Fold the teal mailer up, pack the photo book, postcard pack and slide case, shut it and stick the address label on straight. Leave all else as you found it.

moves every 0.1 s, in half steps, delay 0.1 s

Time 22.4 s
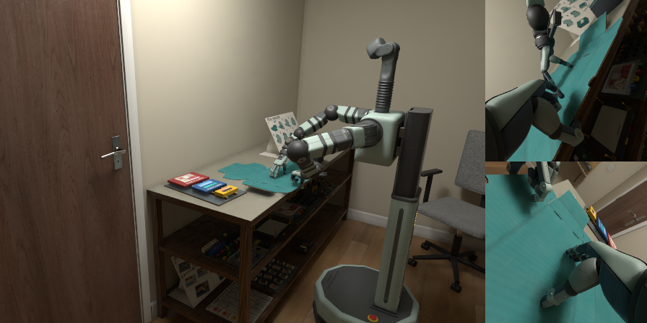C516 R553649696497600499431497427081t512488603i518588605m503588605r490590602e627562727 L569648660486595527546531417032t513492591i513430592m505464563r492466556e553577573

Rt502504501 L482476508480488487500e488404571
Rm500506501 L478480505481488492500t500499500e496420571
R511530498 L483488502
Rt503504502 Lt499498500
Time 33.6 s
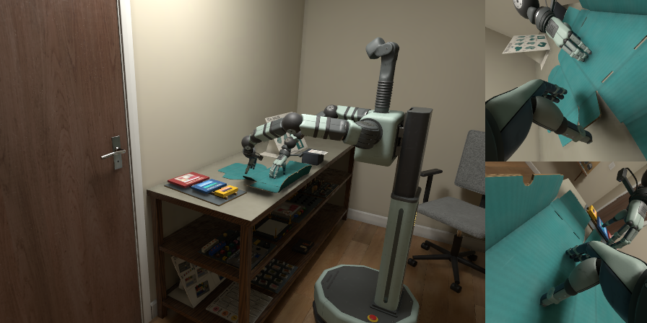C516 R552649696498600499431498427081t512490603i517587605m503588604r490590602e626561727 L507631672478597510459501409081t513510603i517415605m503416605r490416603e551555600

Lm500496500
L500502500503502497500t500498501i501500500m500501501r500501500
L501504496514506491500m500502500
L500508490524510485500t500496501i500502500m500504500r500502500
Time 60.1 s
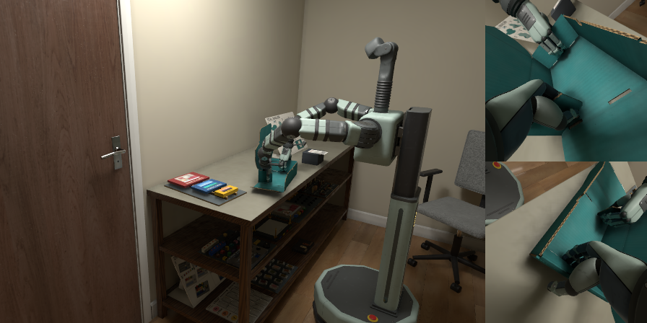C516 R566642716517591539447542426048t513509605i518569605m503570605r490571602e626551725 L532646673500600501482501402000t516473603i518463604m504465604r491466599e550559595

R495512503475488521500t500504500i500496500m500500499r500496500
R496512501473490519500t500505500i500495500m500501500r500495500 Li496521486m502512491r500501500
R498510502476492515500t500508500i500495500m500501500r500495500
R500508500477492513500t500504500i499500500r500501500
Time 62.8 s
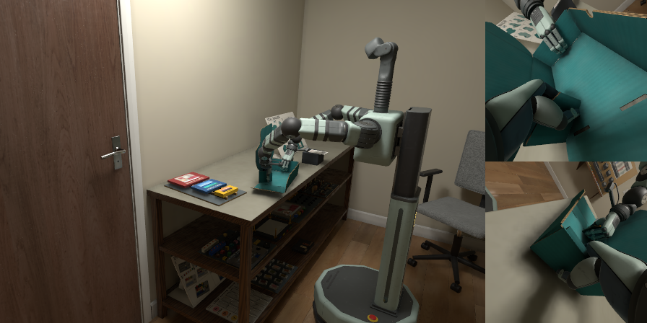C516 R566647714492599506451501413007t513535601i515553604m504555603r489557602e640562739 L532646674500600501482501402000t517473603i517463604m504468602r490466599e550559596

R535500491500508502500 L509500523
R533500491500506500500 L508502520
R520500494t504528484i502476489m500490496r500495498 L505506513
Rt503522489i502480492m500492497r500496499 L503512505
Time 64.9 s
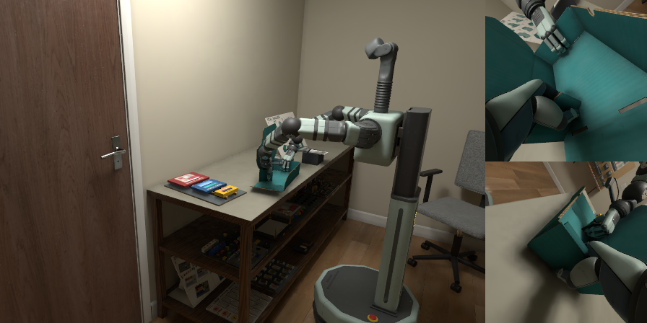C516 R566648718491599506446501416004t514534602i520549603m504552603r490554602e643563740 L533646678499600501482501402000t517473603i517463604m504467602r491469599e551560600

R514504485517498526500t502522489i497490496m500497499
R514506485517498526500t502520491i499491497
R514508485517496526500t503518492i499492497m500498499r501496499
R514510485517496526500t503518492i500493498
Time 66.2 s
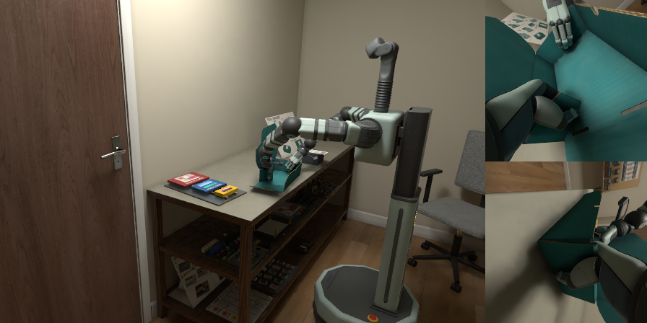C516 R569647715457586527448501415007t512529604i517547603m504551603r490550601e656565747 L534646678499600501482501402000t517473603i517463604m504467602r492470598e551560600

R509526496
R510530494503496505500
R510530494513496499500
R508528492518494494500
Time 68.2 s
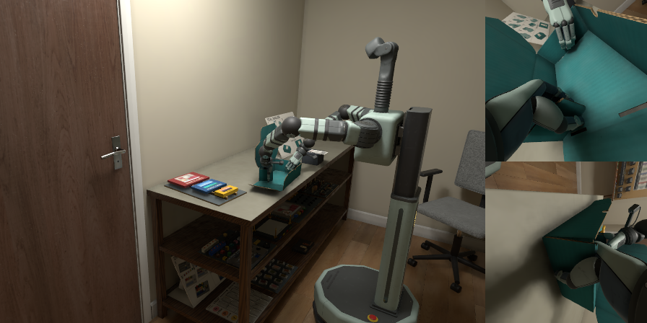C516 R569648716458585532455511411007t513530604i517548603m504552603r490550601e653562746 L534646679499600501482501402037t515492605i518440607m503446606r489455602e551559600

Lt500525485i498475487r500452487
R505510495t501519492 Lt498513489i498486490r500468484
Lt499508492i499493495m500493495r502481487
Lt500504493m500497498r502486488
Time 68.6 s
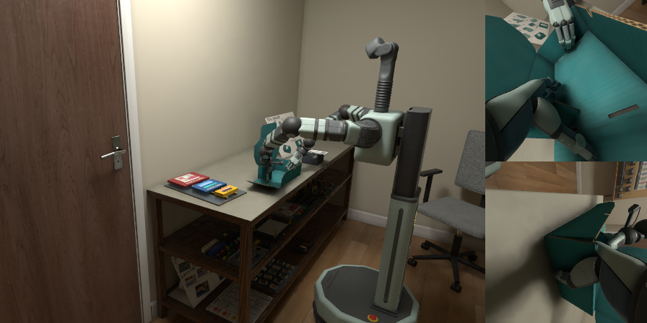C516 R570648716457585532455511411007t513530604i517548603m504552603r490550601e653562746 L534646679499600501482501402081t513529591i518394592m504392593r489397594e551559600

Lr501490491
L503484497t500501500i500503503m500503503r499503503
L511454488500498500500t501500501i500507506m500507506r498511510
Rt500518492 L513438478500490498500i500510508m500511508r498515512
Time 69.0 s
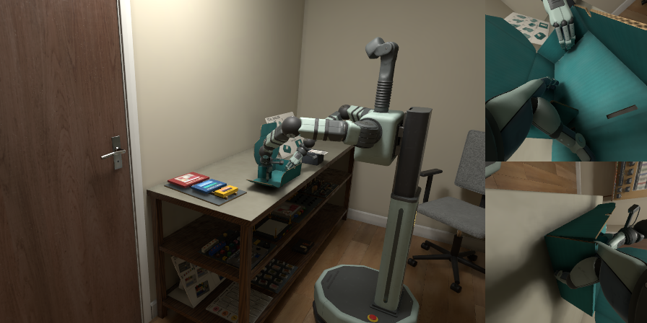C516 R570648716457585532456511411007t513531604i517549604m504552603r490550601e653562746 L534645678499600501482501402081t513531588i518390590m504390592r492386585e551559600

Ri500493498 L513446470501476496500i500507505m500511507r498512509
Rt501515493i500492497 L512462466501466496500i500507505m500506504r499505504
L510472465501462494500i500507504m500505503r499505503e501490449
L509478467499462494500i500507504m500504503r499505503e502496455
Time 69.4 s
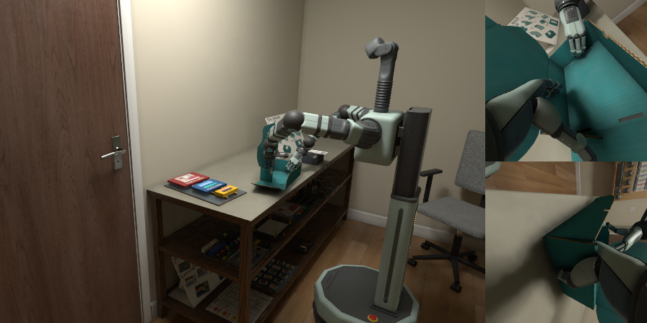C516 R569648715457585531456511411006t512533603i517550604m504552603r490550601e653563746 L536634673501600502497502400081t513531589i518400598m504402600r490401597e551551590

L509482467499462494500t500490507i500508503m500504501
Rt501515494 L509480469501464494500t500499501i500502501m500501500r500501500
L507480469501464494500t500497503i500502501m500503501r500502501
L508482467499462494500t500497503i500502502m500503503r500503502
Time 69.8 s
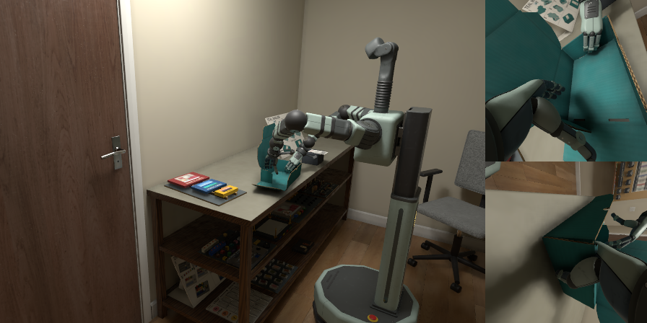C516 R569648715457585531456511411006t512533603i517550604m504552603r490550601e653563746 L538630666505600503525502403081t513526593i518408602m504406602r489406600e552549580

L509484467499462496500t500492506
L509488469499462496500t500490506m500503502r500503502
L509490469501462494500t500490506i500502501r500502501
L509492469503462495500t500491505i500503501
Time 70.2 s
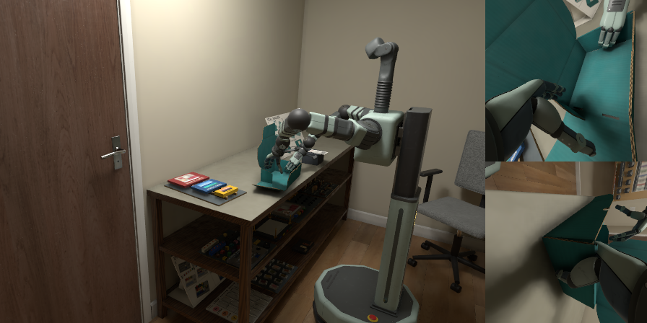C516 R569648715457585531456511411006t512533603i517550604m504552603r490550601e653563746 L540627659508600505551501414081t513520598i518410604m504409605r489408602e553547573

L509496467503464497500t500490503i500509503m500505501
L509500467503462497500t500499500i501500500m500501500e503502486
L509502469503462497500t500498501i500498500e502502492
L509506469503462497500t500501501i500496499e500502498
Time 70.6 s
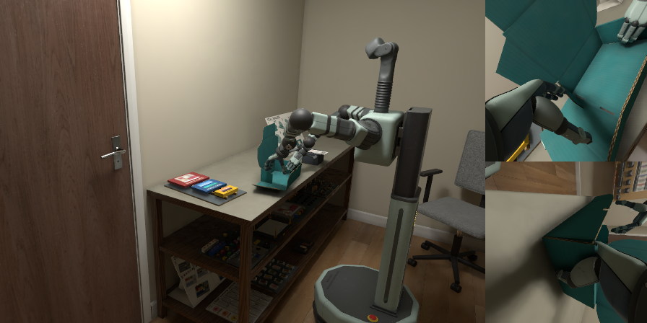C516 R569648715457585531456511411006t512533603i517550604m504552603r490550601e653563746 L541626652509599511573501431081t513509603i518415606m504412606r489410602e554546569

L509508467503462497500e500500502
L508522473502468498500e496508509
L507546485500480498500e490522516
L495554503500490498500e487534522
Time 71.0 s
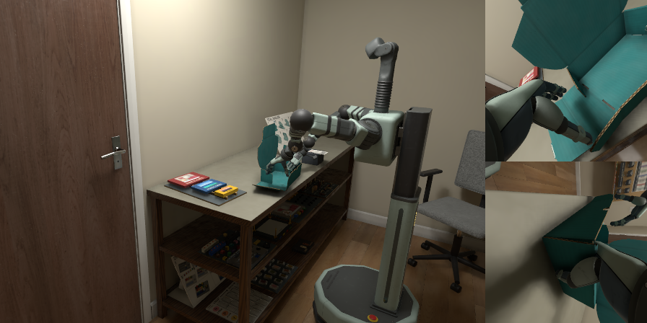C516 R569648715457585531456511411006t512533603i517550604m504552603r490550601e653563746 L543628646508598516588501453081t513510603i518412605m504411605r489410602e554547568

Rt500514494 L473540521e488528526
L463526537
L470520553t502486505
L489516567t505485507i500496498m500497499r500498499
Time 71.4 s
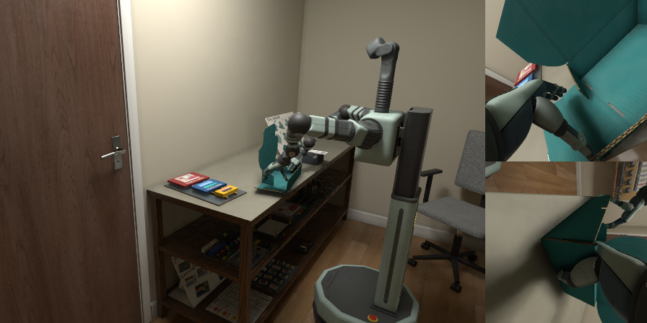C516 R570648715457585532456511411006t512532603i517550604m504552603r490551601e653563746 L538635649509598516590498457081t508523597i518412605m504411605r489410602e552551573

L513516577t511483508
L531518579t520483508
L531502573t505501499i501491496m500495498r500496497
L530498566t500506498i502494497m500498499r500498499
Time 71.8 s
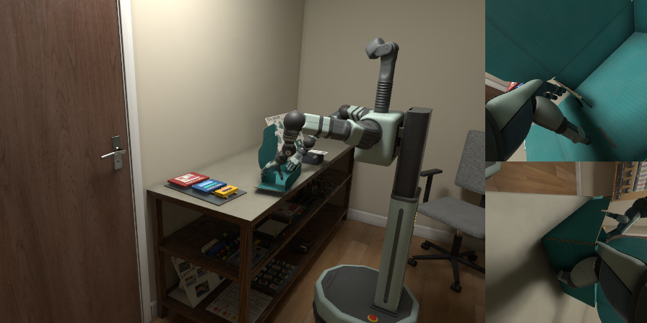C516 R570648715457585531456511411006t512532603i517549603m504552603r490550601e653563746 L538638663509598515590498457081t514508604i516412604m504408604r489408601e551551589

L528500558t497511495i503488493m500495497r500495497
L521502542t496511495i502488490m500493495r500493496
L510500521t500510495i501488492m500490494r500493495
L498498498t500501500i500501500m500498499r500501500e498504498
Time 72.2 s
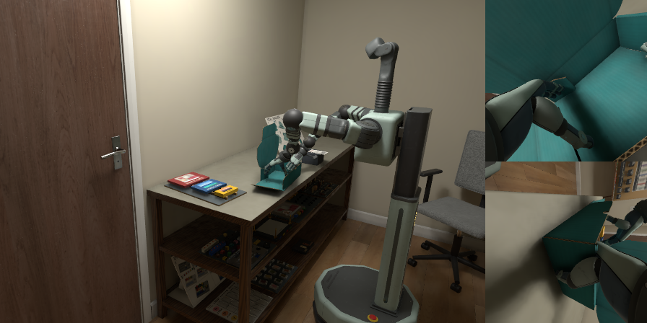C516 R570648715457585531456511411006t512532603i517549603m504552603r490550601e653563746 L544638675508598516590500457081t513516600i518402600m503404601r489403598e552552603

L488496479t501499500i499503502m500498499r500501501e494506472
L481496465t500496502i499503502m500502502r500503502
L481496459t500496502i499504502m500503503r500503502
L480494452i500506504m500504503r500505503
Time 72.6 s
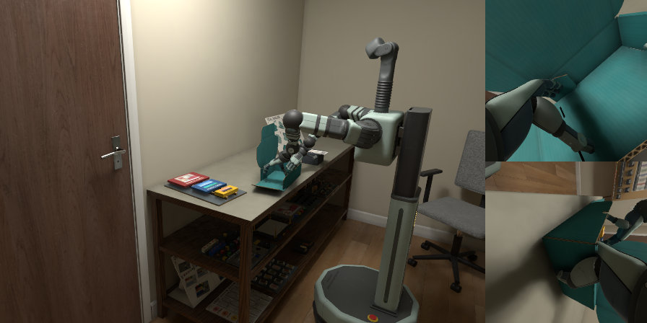C516 R570648715457585531456511411006t512532603i517549603m504552603r490550601e653563746 L542638672508598516590500457081t513519599i518402599m503402600r489402597e551552598

L473494439i500505503m500505503r500505503
L472492424504500499500t500496502i500506503m500506503r500505503
L477490411511500498500t500497501i500505502m500505502r500505502
L484486406517500498500t500495503m500504502
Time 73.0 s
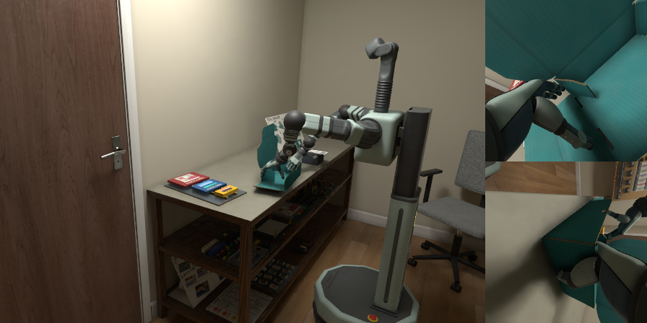C516 R569648715457585531456511411006t512532603i517549604m504552603r490550601e653563746 L537636660508598517590500457081t513515601i518408603m504408604r489407601e551551583

L489484403523502497500m500501500
L491482404526502496500t500486503i500507502m500504501r500502500
L493482404526500496500t500498501i500501501m500501500
L493492414517500498500t500489503i500504501m500504500
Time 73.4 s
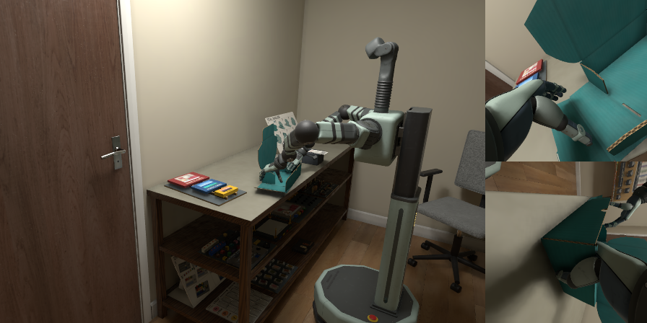C516 R569648715457585531456511411006t512532603i517549604m504552603r490550601e653563746 L534633639510594532590505456081t513509603i518413605m504411605r489411602e560557551

L491510432502500502500t500504499i500498499m500500499
Ri500492497 L488528452485500505500t500504499m500499500
L487538466472498508500
L489536477472498508500
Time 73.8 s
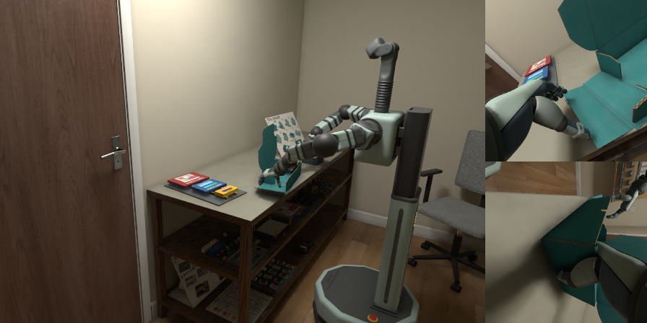C516 R569648715457585531456511411006t512532603i517549604m504552603r490551601e653563746 L532635624509593535590507457080t513506605i518414605m504413605r490412602e571563536

L496520489i500499500
hold
hold
hold
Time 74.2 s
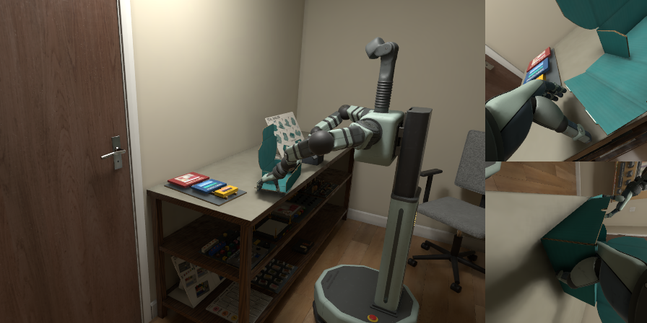C516 R569648715457585531456511411006t512532603i518549604m504552603r490551601e653563746 L530640621506597523590505457081t512509604i518412604m504412605r490412602e568562539

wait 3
L503498503
hold
hold
L502498500498500500500
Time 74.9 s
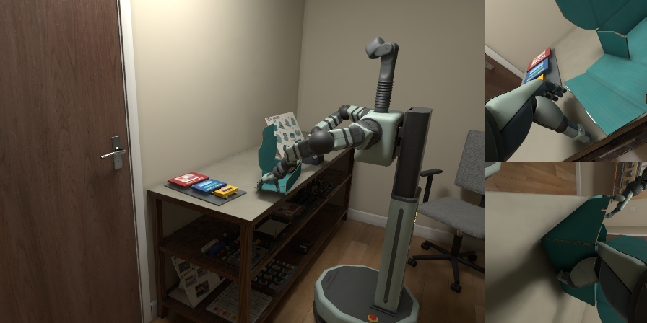C516 R569648715457585531456511411006t512532603i518549604m504552603r490551601e653563746 L531640621506597523590505457081t512509604i518412604m504412605r490412602e568561539

Rt501514494 L504498499
L511506498496498501500
L522516495492494500500e494506507
L528520494490492500500
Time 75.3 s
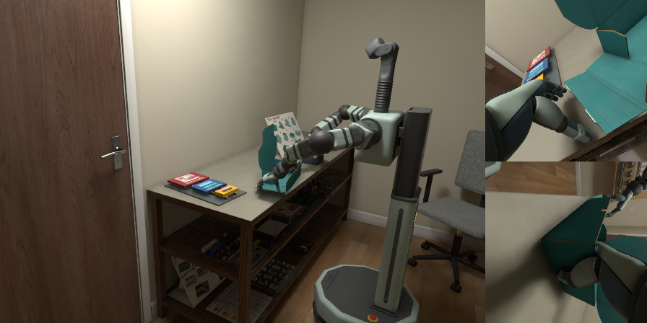C516 R569648715457585531456511411006t512532603i518549604m504552603r490551601e653563746 L531641621506598521590504457081t512509604i518412604m504412605r490412602e568561539

L528522492489492502500
L528520494489492502500
L526520494490492500500
L522514503
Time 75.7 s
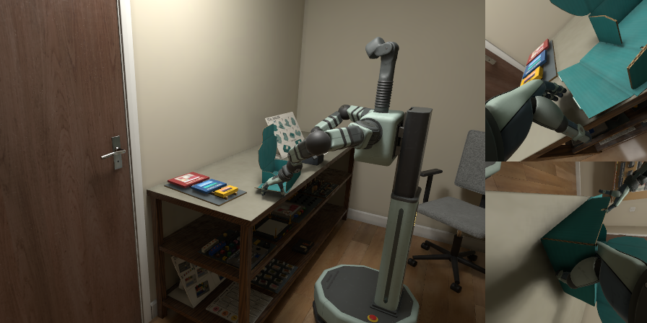C516 R569648715457585531456511411006t512532603i518549604m504552603r490551601e653563746 L537645619505599514593501462081t512509604i518412604m504412605r490412602e566562542

L515506514
L511496517512500494500
L507488516527500490500
L507482514536500488500
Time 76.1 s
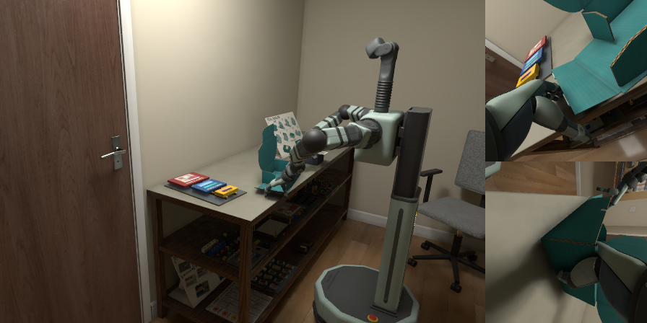C516 R569648715457585531456511411006t512532603i518549604m504552603r490551601e653563746 L540647620505599513593500464081t512509604i517412604m504412605r490412602e564562544

L508482518536500488500
L513488532531500489500
L518496545527500490500
Rt502514494 L523496554520502494500i502501501
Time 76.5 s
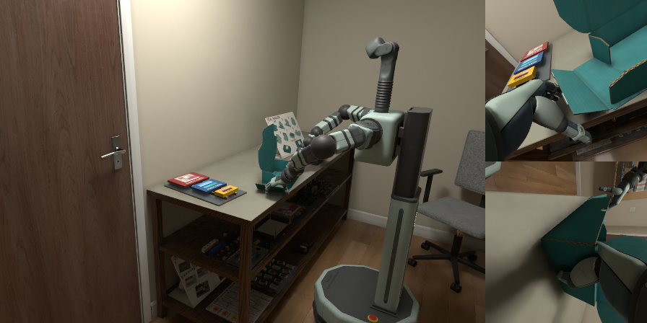C516 R569648715457585531456511411006t512532603i518549604m504552603r490551601e653563746 L541644624513592536594500465081t512509604i517412604m504412605r490412602e570565537

L525488555510502500500
L520468548498506508500
L517448541490512510500
Ri499491496 L514442538483520511500
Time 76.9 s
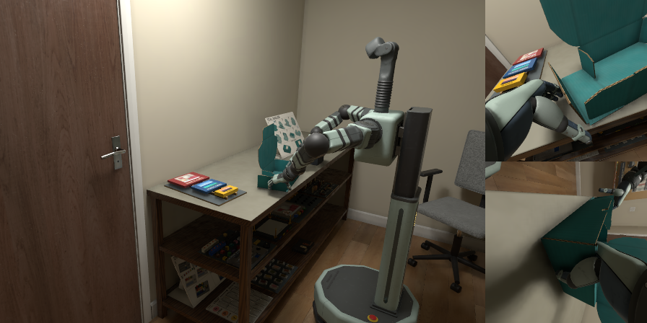C516 R569648715457585531456511411006t512532603i518549604m504552603r490551601e653563746 L545641636515588545593503463081t512509604i515410604m504412605r490412602e565564543

L514448536479528510500i504504501
Rt501513495 L516458538477532509500i507507503
Rt502516493i500494498 L519464541477536509500t500499500i510507503
L523470544479540510500t500497501i510506504m503502501
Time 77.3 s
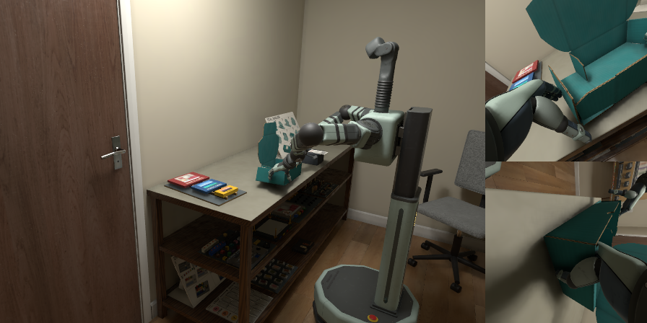C516 R570648716456585530457509410006t513533603i517550603m504552603r490550601e655563746 L546631641513594530588503452081t512509604i508405601m500409605r489412602e560555551

L528474549481546510500t500484503i509514506m503507501r500503500
L532482557486550509500t501471503i510523509m503513502
L537488562488556508500t501464500i510529510m503516502r500504500e485486548
R502500502500500500500 L504500501500498498500t501477500i508525509m502512502e501504496
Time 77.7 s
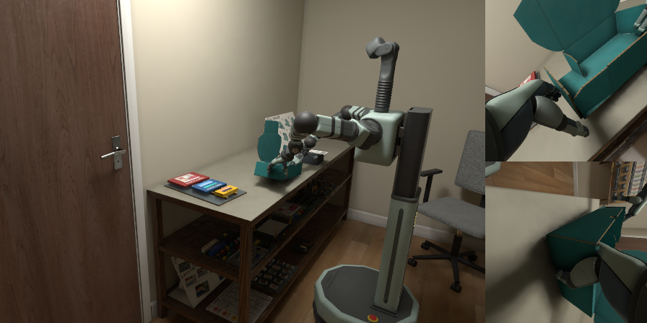C516 R571648718454584528458507409006t513532603i517550603m504552603r490550601e657564747 L544626644507599515580503440077t513496607i507403599m499410604r489414602e557547561

Lt500501500i510516506m501503500r500499500e504510484
Lt499526499i508498500m501494499r500497500
Ri500493498 Lt499534497i504488497m501491499r500495500
Li505488497
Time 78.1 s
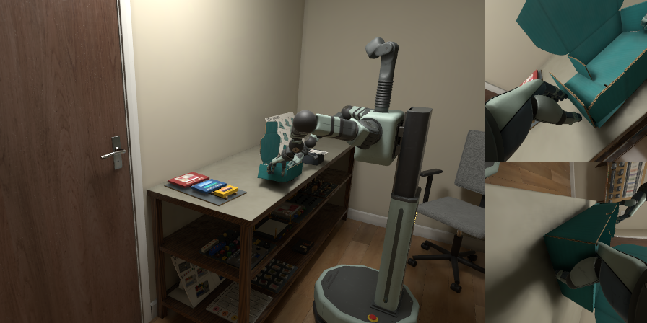C516 R572648719453585525459505409006t514532603i517550603m504552603r490550601e658564748 L544626644507599515582503443050t513483607i512423607m501419606r489415602e557547561

Li506491498m501496500
Li507494499m502499500
R500504492 L501500504t500497500i507502501m502503500r501503500
R500504490504504499500 L493510505502506498500i506503502m501505500r500505500
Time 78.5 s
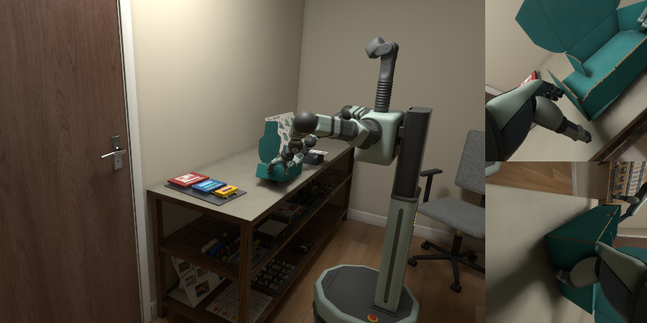C516 R571648719454584527458506409006t514532603i517550604m504552603r490550601e658563748 L544627644508599515581502442081t512508604i512410603m502412605r489411602e557548561

R503506486504508499500 L485518505505506497500t500498501m501503500r500503500
R505508485505510497500 L481522504505506495500
R505508485507510497500t502517493 L479522503503506495500t500502500i505501501m501498500r500498500
R505510485506508499500i500494498 L479522503503506495500
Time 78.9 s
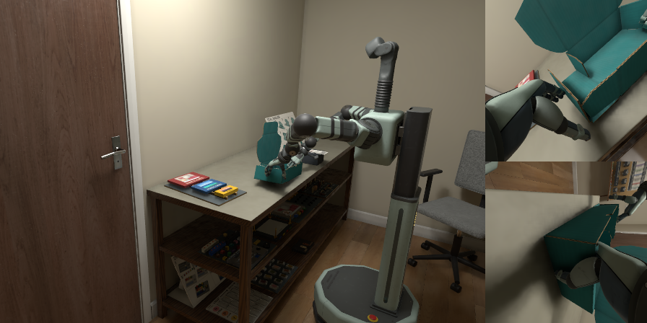C516 R572648719456585530454508412007t513531603i517549603m504552603r490550601e657563747 L540630644510598517580502441079t512506604i512414605m503415605r489415602e557550559

R507512485504508499500 L481522504503506495500t500503499i506499500m500497500r500497500
R509514486504508499500 L479524503503506495500i507498500
R509514486504506499500 L478520497503504497500i507497500
Rt502519492i500496498 L478512481500498500500i506496499
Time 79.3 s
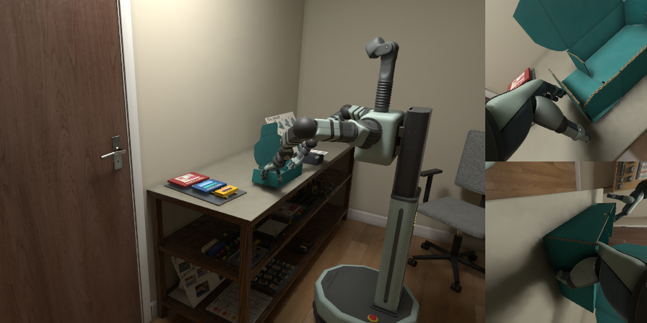C516 R572648718460584536448511415007t513530604i517548603m504552603r490550601e656562747 L535635644514597518579500439081t512508604i514416606m503413605r489412602e556553559

L477500464497494503500i506496499
R508514494502500502500 L473486455495492505500i504496498
Rt502517492i500494498 L480472463493492505500i503495498m500499500r500499500
Rt502516493 L498460483495494505500
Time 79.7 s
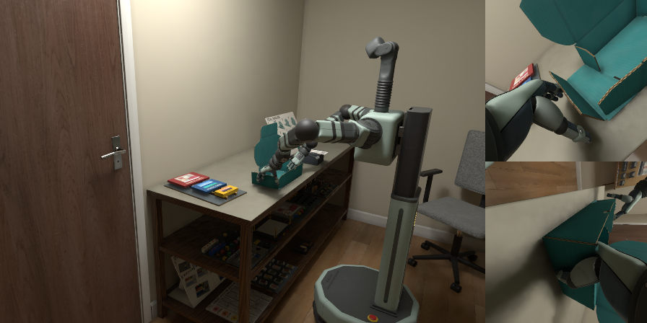C516 R572648716461584537446512417006t513532603i518550603m504552603r490550601e655562747 L531636638512598517581500441081t512509604i521413605m503412605r489412602e558554555

L519454508495496503500
Rt503515494i499492497 L536454533t500501500i500494498m500498500r500499500
L544464549
L548488560i497497499
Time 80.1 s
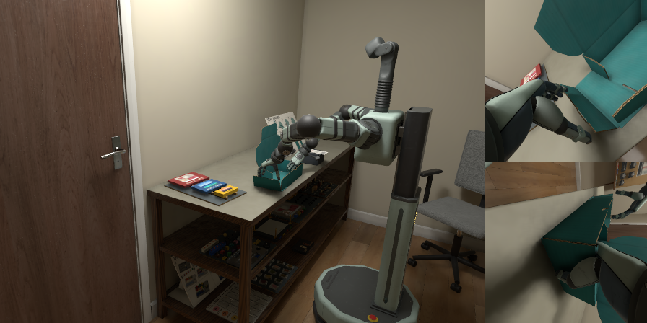C516 R572648716461584537446512416006t512533603i518550604m504552603r490551601e655562746 L533627638510598515583500444081t512509603i522412605m503411605r489411602e559549556

L542504559i496501500
L525506536
L509502512
hold
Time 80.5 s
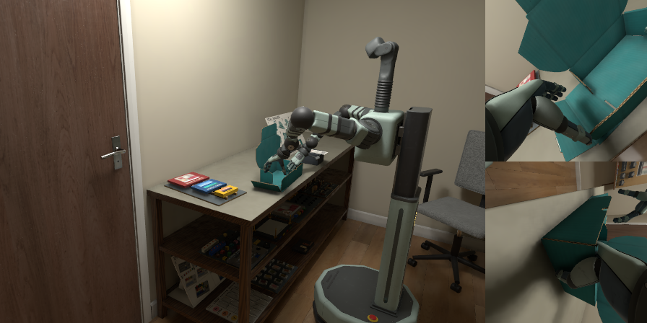C516 R572648716461585537446512416006t512533603i517550603m504552603r490551601e655562746 L540626649510598514583500444081t512510603i518411604m503410605r489410602e555544568

hold
hold
hold
hold
Rt504515494 L500498498
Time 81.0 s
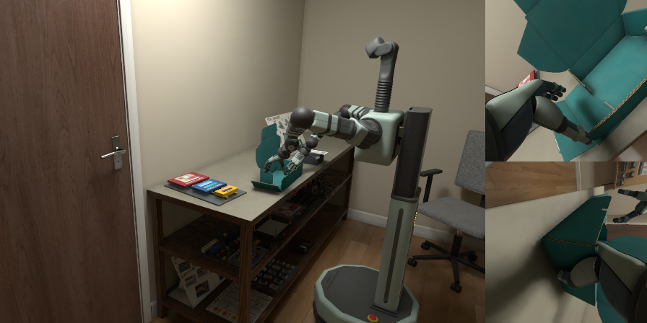C516 R572648716461585537446512416006t512533603i517550603m504552603r490551601e655562746 L541626649510598514583500444081t512510603i518411604m503410605r489410602e555545568

hold
L500498498
hold
hold
L519522488500492500500e496518499
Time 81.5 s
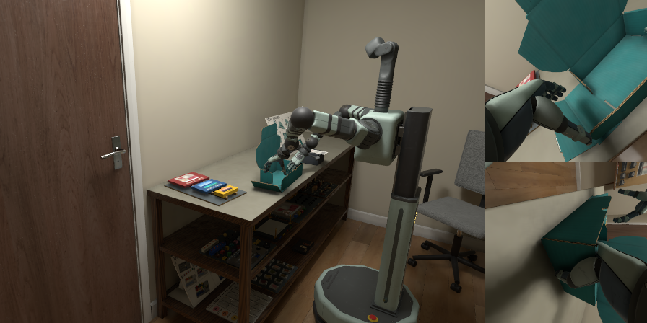C516 R572648716461585537446512416006t513533603i517550603m504552603r490551601e655562746 L540626649510598514583500444081t512510603i518411604m503410605r489410602e555545568

L534544477500484500500
L517554487500488500500
Rr500498500 L489546512
L469530530
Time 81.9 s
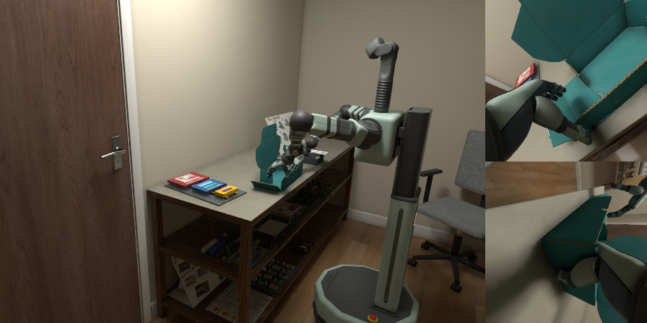C516 R572648716461584537446512416006t513533603i517550603m504552603r490551601e655563746 L544633646509598515587500450081t512510603i518411604m503410605r489410602e554549569

L464510541
L478500552
Rr500497499 L500498562t501503499i500498499m500498499r500497499
L518498566t502504497i500497498m500497498r500496498
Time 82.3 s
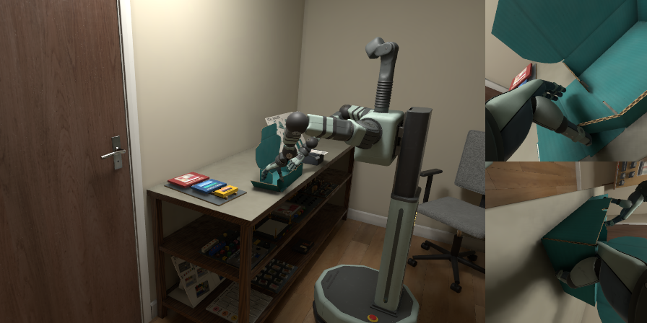C516 R572648716461585537446512416006t513533603i517550603m504552603r490551601e655562746 L538637652509598515587500451081t512511603i518411604m503410605r489410602e552550577

L529498564t502503498i500498499m500498499r500498499
L531500560t503505496i500496498m500496498r500496498e500506572
Rt504515494 L532502557t502504498m500498499r500498499e502510564
L531502552t506507496i501494497m500495497r500495497
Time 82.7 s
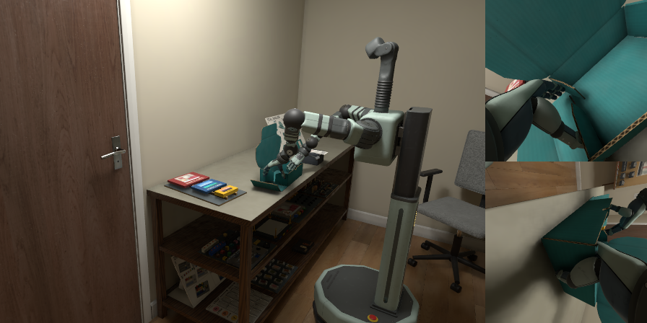C516 R572648716461585537446512416006t513532603i517550603m504552603r490550601e655562747 L541637666509598515587500450081t509513601i517408602m503408604r489407601e551550592

L529502545t507511494i501490493m500493495r501493495
L519502527t507511493i501489492
L505500505t505506496i501495496m501499499r500499499
L493498484t501500500i500502501
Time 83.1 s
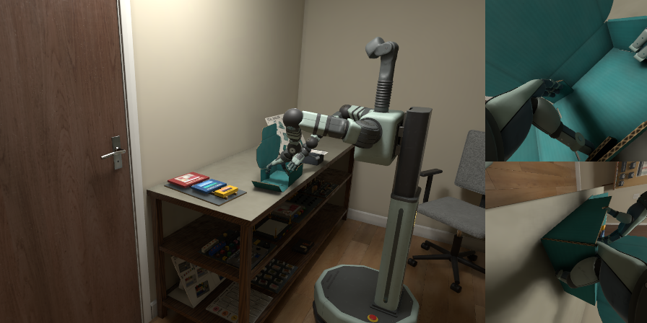C516 R572648716461585536447511416006t513533603i517550603m504552603r490551601e655562746 L547638676509598515587500450081t513522596i518399597m503401599r490400596e552551602

L484496470t499498502i500505504m500504503r500504503
Rt504514494 L480494463t497494504i500507505m500504503r500504503
L479494458t498492505i500503502m500504503r500504503
L473492447t499491505i500503502m500505503r500505503
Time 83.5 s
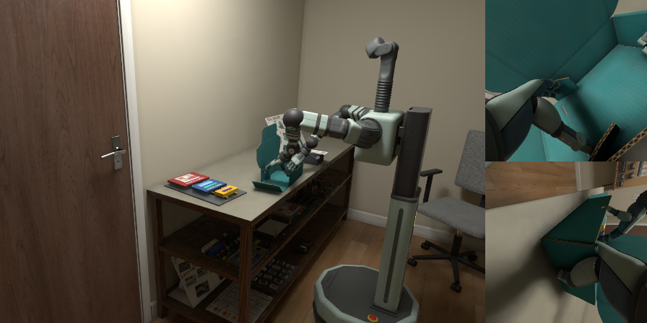C516 R572648716461584536447511416006t513533603i517550603m504552603r490551601e655562747 L544637671509598515587500451081t514520598i518403599m503403601r489403598e551550597

L468488433t500493504i500503502m500505503r500505503
L470476424502500498500t500495502m500505502r500505502e506496403
L476466417507500497500t500497501i500504502m500504501r500504501e514502384
L483462414509500496500i500504503
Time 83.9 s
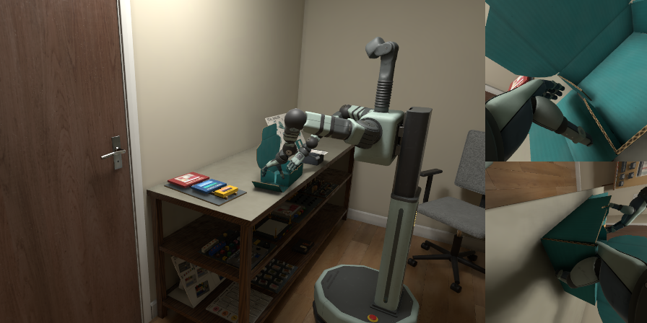C516 R572648716461585536447511416006t513533603i517550603m504552603r490551601e655562747 L538635658509598516587500451081t513511603i518407602m503409605r490408601e552549580

L487464413510500494500m500502500
L485476413513500495500i500503502
L479490411517500496500t500492502i500504501m500504501r500501500
L479504413518500494500t500501500i500501500m500501500
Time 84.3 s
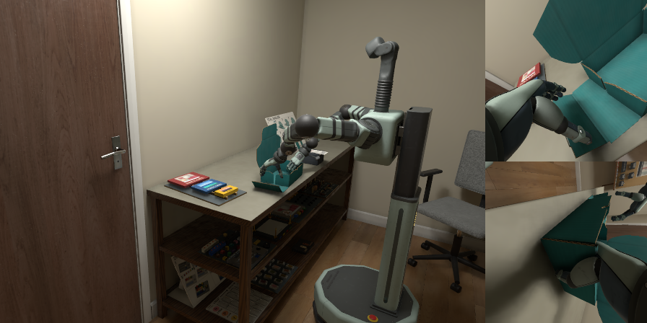C516 R572648716461584536447511416006t513533603i517550603m504552603r490551601e655562747 L535628640512596524587501451081t513510603i518410604m504412605r490411602e559551553

L479518421516500493500t500494502i500505502m500502501
L486548452508500494500t500503500i500498500m500499500
R507514504 L494570480499500494500m500499500
L498552498497500495500
